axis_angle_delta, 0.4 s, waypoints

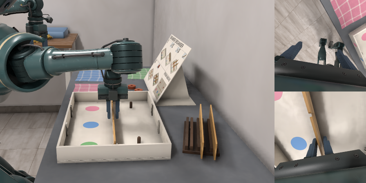R 363 -261 842, 0 0 -100, 76 -65 0, 20. L 345 234 1025, 0 0 -100, 0 -100 0, 110. Base. Camera -395 -1098 1321, 69 65 -32, 69 -72 2

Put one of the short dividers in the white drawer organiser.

right position: 0.0 0.0 0.2; rotation: -0.93 -0.36 0.12 0.2; gripper: 3.4
left position: 0.0 0.0 0.1; rotation: -0.32 -0.92 -0.20 0.1
base: 0.0 0.0 0.0
